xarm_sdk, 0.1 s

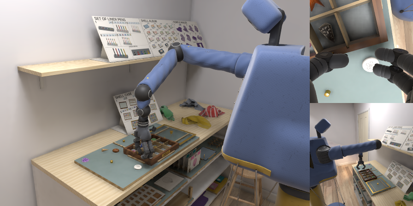R 616 81 73, 0 0 -100, -90 45 0, 41, tips 0 -32 158, 15 31 161, -15 31 160. Base. Camera -80 1105 772, 50 -81 -30, -85 -53 3
arm.set_servo_cartesian([616.3, 81.3, 73.4, -179.9, 0.1, -116.5])
arm.set_gripper_position(227)
arm.move_thumb(0.0, -32.2, 158.4)
arm.move_index(15.2, 30.8, 160.6)
arm.move_middle(-15.2, 31.0, 160.1)
base.move(0.0, 0.0, 0.0)

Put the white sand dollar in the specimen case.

arm.set_servo_cartesian([611.5, 123.8, 58.2, -180.1, 0.5, -120.0])
arm.move_thumb(0.0, -32.1, 158.5)
arm.move_index(15.2, 31.0, 160.7)
arm.move_middle(-15.2, 31.3, 160.2)
